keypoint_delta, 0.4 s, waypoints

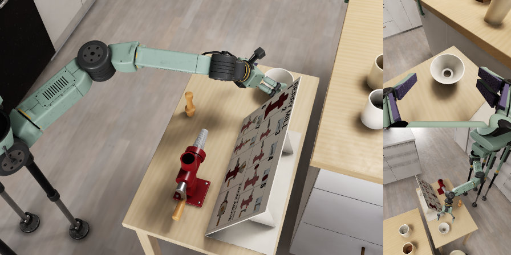R 189 1064 932, 63 66 41, 55 0 -83, 120. Base. Camera 1178, -4 82 57, 100 5 0

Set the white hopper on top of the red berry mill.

R543546527500500501501501501 B500500500
